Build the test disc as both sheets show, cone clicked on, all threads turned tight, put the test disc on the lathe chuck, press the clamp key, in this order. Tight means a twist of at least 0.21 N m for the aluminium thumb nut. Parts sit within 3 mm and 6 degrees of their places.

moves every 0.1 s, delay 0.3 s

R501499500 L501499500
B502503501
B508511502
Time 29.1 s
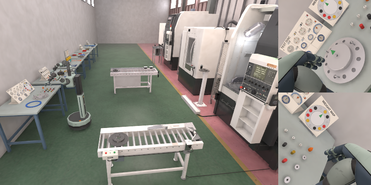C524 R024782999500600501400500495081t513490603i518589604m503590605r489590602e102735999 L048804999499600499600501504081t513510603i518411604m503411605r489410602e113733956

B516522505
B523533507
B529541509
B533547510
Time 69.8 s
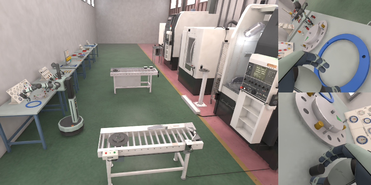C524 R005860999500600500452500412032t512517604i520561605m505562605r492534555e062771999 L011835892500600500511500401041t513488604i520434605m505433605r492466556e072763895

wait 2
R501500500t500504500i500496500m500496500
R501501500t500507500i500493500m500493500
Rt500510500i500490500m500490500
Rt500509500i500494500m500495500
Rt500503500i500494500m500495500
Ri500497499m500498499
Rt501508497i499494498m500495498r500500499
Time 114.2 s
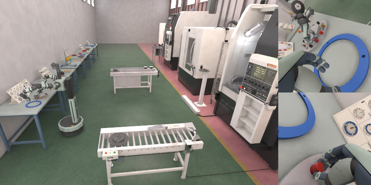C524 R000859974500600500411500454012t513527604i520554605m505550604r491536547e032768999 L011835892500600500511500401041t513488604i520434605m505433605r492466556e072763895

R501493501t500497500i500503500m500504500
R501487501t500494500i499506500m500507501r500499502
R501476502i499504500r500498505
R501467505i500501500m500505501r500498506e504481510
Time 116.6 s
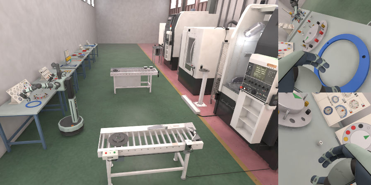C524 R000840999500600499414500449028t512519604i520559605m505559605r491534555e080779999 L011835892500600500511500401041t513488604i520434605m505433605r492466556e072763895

R501509503
hold
hold
R501499500
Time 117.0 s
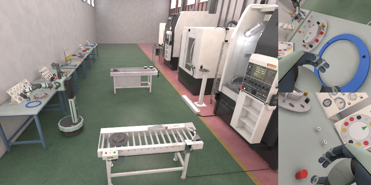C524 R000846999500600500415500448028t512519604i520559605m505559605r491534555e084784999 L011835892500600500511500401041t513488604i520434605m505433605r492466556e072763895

R501501500t500498500i500502500m500502500
R501507499
R502514499m500502500
R502519499
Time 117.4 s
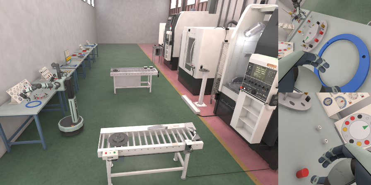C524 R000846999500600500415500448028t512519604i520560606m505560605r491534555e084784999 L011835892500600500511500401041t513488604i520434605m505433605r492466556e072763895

R502521499
R501519499
R501515500
R501511500
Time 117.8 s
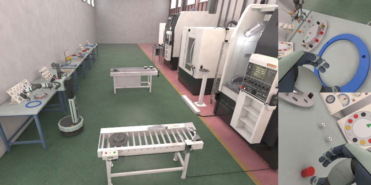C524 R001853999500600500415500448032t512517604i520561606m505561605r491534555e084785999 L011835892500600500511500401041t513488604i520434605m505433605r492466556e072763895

R501507500
hold
R502500500
hold
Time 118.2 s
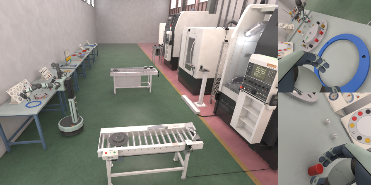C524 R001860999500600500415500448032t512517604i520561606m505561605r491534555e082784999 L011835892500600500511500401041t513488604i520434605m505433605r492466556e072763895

hold
hold
hold
R501499499
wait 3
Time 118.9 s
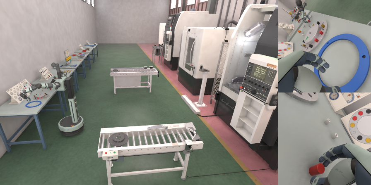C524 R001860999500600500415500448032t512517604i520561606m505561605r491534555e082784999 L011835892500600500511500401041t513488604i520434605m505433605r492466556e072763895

R502500500t501503501i500496500m500496500
R502501500t501507501i500492500m500493500
Rt500510500i500489500m500490500
Rt500506500i500494500m500495500
Rt500505500i500495500m500494500
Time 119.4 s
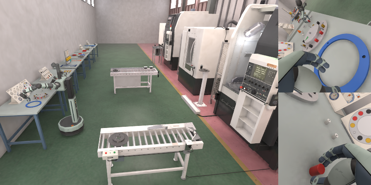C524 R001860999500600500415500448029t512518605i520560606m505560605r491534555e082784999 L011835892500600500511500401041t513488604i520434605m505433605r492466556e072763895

Rt501504499i500497499m500498499
Rt501512497i499494498m500495498r500500499
Rt502519493i498491496m499493496r500500497
R501496500t502520492i498490496m499492496
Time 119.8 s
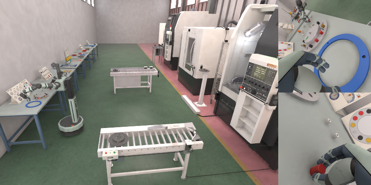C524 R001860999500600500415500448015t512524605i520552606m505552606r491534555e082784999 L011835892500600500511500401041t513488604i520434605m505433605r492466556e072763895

R501491500t502520492i498488496m499490496
R502483500t502519493r500500498
R502475499r500500498
R501467495500499500500r500500498
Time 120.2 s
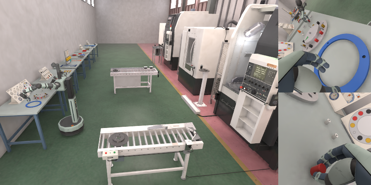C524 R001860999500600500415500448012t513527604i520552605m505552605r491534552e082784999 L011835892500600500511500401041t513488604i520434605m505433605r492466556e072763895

R500464488
R497470471500498500500r500501498
R495480454
R494491444501498500500
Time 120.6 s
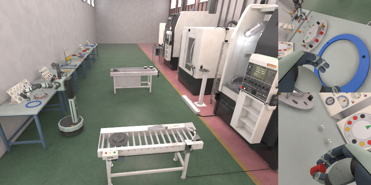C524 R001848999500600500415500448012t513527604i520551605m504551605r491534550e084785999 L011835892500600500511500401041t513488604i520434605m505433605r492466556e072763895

R494497441500498500500r500501498
R494500441500498500500
R495499441500498500500e460478472
R495499441499498500500
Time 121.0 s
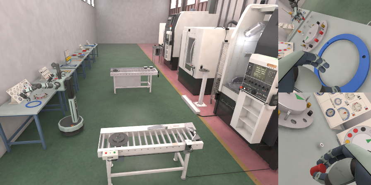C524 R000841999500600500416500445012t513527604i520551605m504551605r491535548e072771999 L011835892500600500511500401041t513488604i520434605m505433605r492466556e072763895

R494500443499498500500
R494502448500498500500
R496507455500498501500
R498515470499498501500
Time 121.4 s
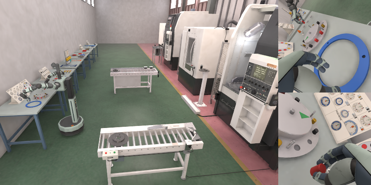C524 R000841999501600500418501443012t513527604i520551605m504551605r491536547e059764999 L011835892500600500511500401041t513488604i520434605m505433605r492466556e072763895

R499522486
R500521496
R501515500
R501507501
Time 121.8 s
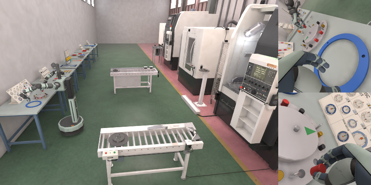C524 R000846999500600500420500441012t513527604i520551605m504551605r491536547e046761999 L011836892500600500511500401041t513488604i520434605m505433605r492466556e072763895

hold
hold
hold
hold
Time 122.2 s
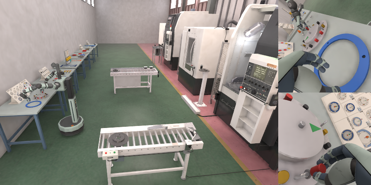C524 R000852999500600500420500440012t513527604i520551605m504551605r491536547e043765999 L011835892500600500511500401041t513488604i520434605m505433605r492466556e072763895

R501499502
hold
hold
hold
R500503501
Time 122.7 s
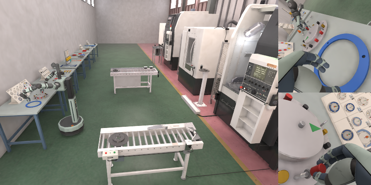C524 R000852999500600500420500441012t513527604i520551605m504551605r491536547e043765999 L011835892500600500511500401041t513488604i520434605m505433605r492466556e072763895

R500507501
R501510501e496510499
R501511500
R501511500
R501509501
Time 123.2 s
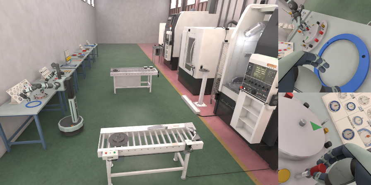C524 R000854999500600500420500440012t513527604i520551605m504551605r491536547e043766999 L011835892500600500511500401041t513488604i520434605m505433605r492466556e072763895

R501506501
R501505501
hold
hold
